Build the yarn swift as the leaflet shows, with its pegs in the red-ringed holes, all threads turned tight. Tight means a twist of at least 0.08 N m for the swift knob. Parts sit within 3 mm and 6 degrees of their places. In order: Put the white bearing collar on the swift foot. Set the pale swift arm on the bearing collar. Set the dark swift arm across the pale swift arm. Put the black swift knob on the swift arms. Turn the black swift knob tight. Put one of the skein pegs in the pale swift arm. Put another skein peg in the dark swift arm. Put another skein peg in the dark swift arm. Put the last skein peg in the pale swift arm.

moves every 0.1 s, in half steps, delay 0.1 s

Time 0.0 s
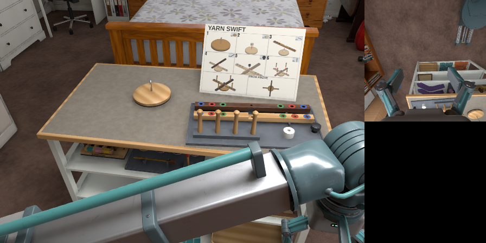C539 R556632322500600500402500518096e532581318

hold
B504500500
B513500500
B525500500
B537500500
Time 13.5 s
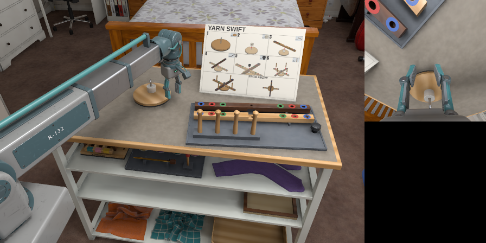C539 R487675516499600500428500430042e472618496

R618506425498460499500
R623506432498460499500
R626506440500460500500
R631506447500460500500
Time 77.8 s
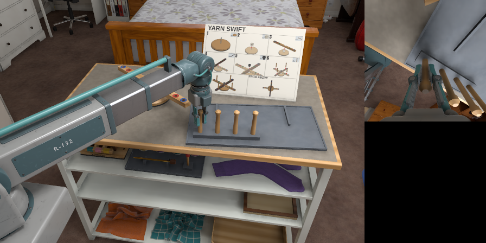C539 R511676471500600500587500549014e492620455

R499440502
R491418508
R461420530
R429440555
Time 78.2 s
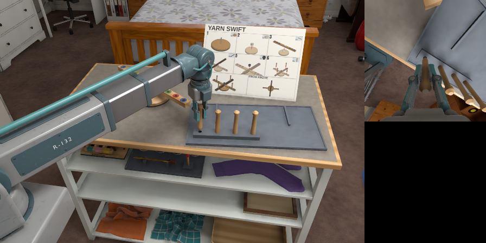C539 R510669472500600500587500549014e492613455

R402460573
R390472584
R385480586
R386482589
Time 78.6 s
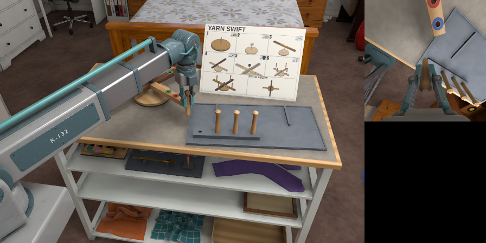C539 R497661481500600499587500549014e480606463

R386482589
R387482590
R390482593
R393482595
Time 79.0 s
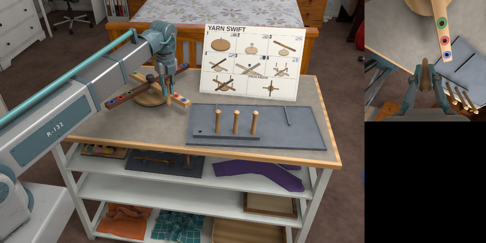C539 R479658496500600499587500549014e465604475

R398482602
R404482607
R412482614
R418482619
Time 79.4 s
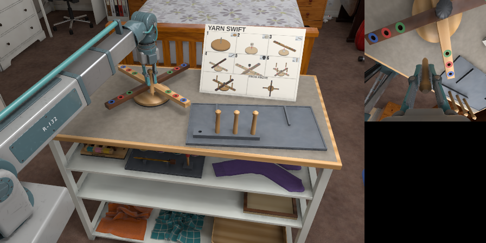C539 R463655512500600499587500549014e451601490

R425482623
R429482627
R434482628
R435484629
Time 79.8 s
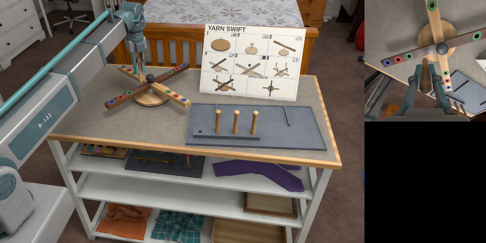C539 R450652531500600499587500549014e442598508

R435484629
R438488629
R441494623
R446502614
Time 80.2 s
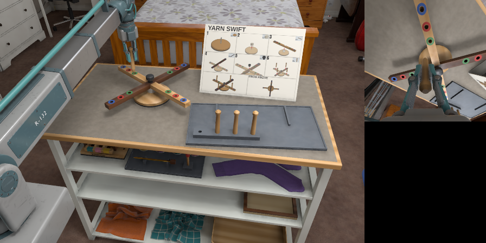C539 R440649551500600499587500549014e433596528

R458512585
R473520556
R486518528
hold
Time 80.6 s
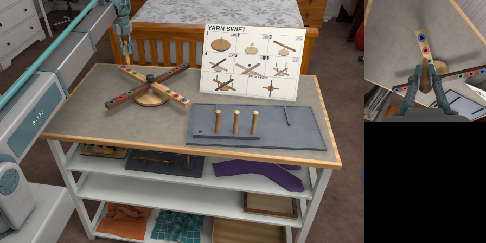C539 R433651567500600499587500549014e427597543

hold
hold
hold
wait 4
R500510503
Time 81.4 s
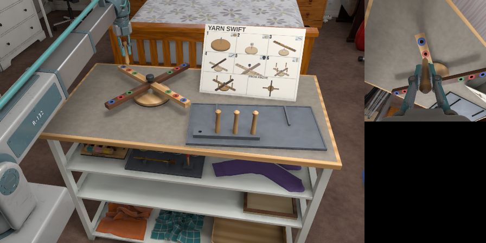C539 R432652568500600500587500549014e427598544

R499520507
R499534510
R498540509
R496542507498500499500
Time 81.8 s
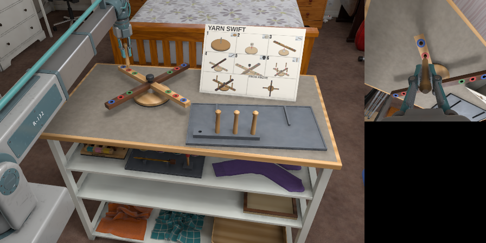C539 R432655569500600500587500549014e427600545

R498540506497500497500
R496538505495500493500
R497534503494500492500
R499530502
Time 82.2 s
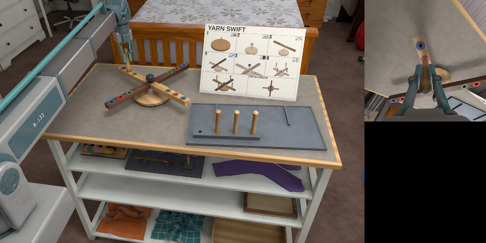C539 R431662570502600498587499549014e426606547

R499528502
R502522501
hold
hold
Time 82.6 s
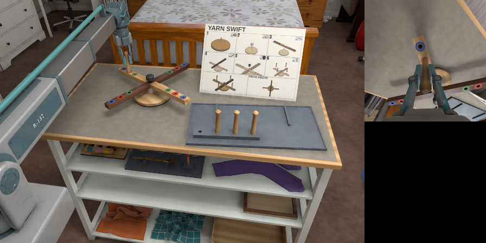C539 R431665570504600496587498549014e424610548

hold
R503498497503500503500
R504488495505500507500
R504484495506500508500
R504484495505500507527
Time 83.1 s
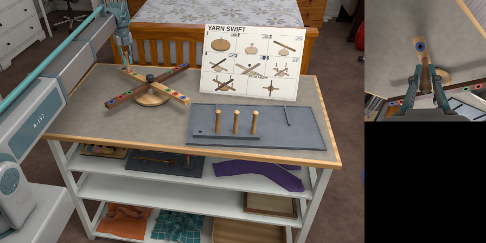C539 R431664570502600498587499549014e425609547

hold
R501494498502500501500
R500498500
hold
